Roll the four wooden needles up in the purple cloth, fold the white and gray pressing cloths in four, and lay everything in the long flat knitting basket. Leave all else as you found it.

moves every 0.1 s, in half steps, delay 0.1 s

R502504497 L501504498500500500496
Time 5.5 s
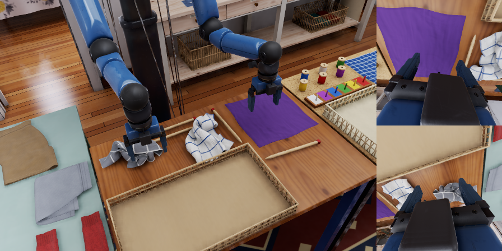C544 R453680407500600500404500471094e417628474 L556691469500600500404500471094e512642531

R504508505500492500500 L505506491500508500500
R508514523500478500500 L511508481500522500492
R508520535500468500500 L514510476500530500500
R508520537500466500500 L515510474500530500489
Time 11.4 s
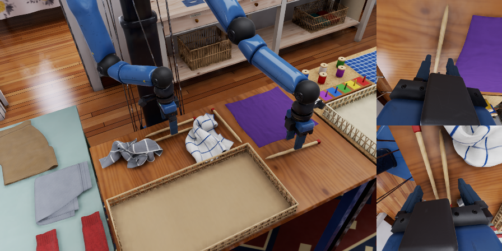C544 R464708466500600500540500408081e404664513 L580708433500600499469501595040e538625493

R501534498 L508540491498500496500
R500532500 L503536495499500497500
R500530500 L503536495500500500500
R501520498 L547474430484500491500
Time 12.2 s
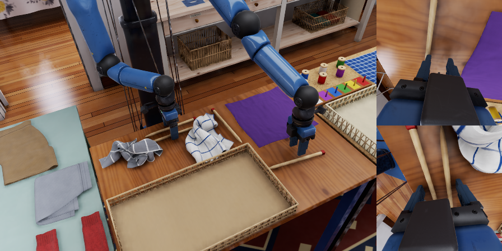C544 R464716466500600500540500408080e404664514 L579715435502600498469502595040e539621491

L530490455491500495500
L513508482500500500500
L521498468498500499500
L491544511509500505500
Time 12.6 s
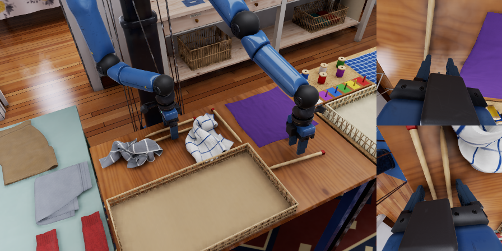C544 R464716467500600500540500408080e404665514 L582711430504600494469507595040e540619490

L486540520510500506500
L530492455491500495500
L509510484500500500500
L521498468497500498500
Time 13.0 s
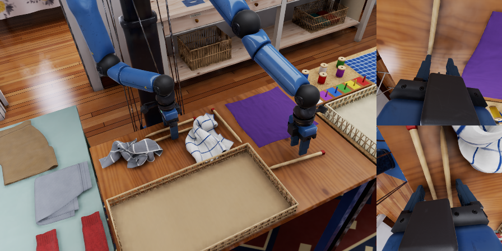C544 R464715467500600500540500408080e404664514 L582711431504600495469506595040e539621491

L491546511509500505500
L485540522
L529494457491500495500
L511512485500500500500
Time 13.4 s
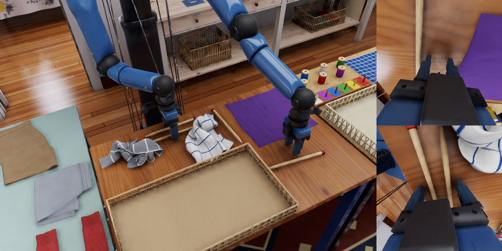C544 R464715467500600500540500408080e404665514 L583710429505600493470509595040e540620490

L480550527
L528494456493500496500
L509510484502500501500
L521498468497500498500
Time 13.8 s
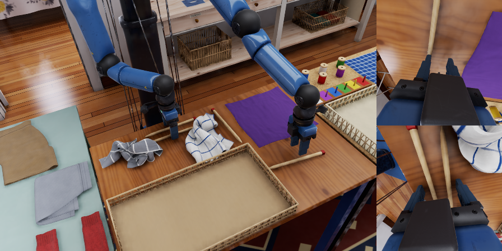C544 R464715467500600500540500408080e404664514 L582711431504600495469506595040e540620490

L490544513507500504500
L525490464495500497500
L490546513508500507500
R502504497500500500497
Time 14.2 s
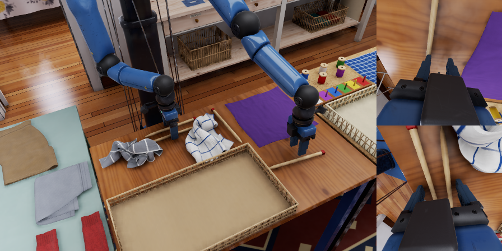C544 R464716467500600500540500408080e404664514 L579714434501600498469503595040e540620491

R502508497 L489546515
R501508498500500500497 L548460429485500489500
R501510498500500500497 L506520490502500501500
L482546524
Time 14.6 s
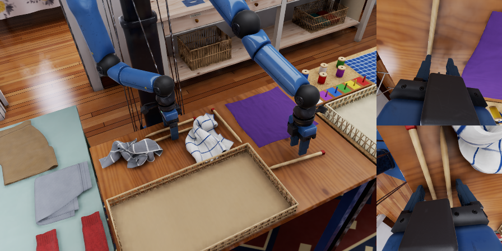C544 R464716466500600500540500408080e404664514 L582711431503600495470506595040e539621491

L531490454492500493500
R501502498 L511510485500500500500
R501504498500500500495 L521498468497500498500
R501504498500500500495 L491544511509500505500
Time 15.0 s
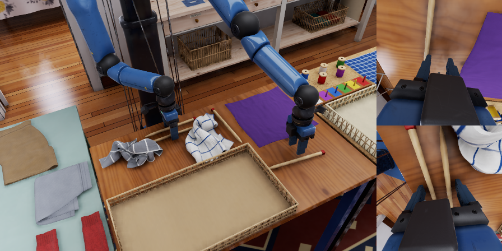C544 R464717467500600500540500408074e403665514 L583711430505600493470508595040e540621491

R501502498500500500494 L483542522
L529494457491500495500
R501504498500500500495 L511512485500500500500
L481550526
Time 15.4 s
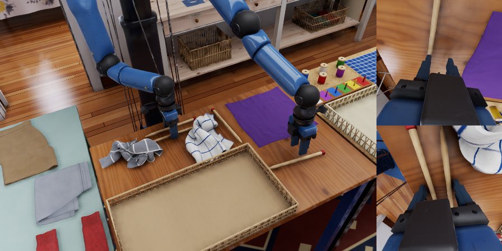C544 R464716467500600499540500408063e403664514 L582711431504600495470506595040e539621491

R501504498500500500496 L529492454491500495500
L508510486502500501500
L521500471498500499500
L491544511509500505500
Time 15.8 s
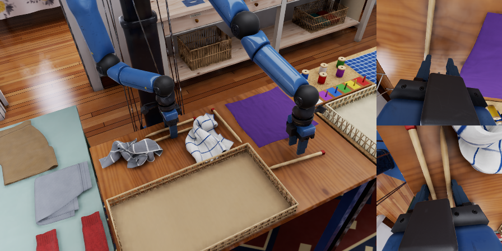C544 R464717467500600499540499408059e403665514 L582711430504600493470508595040e540619490

R502502497500500500495 L485542522510500506500
L529496457491500495500
R501502498500500500495 L510512487502498501500
L520500470498500499500
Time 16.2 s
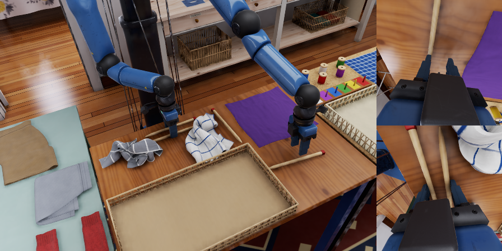C544 R464716467500600499540499408049e403664514 L582711431504600495469506595040e540621491

L489544512509500505500
L525490461495500497500
L490546513507500504500
L525492464498500496500
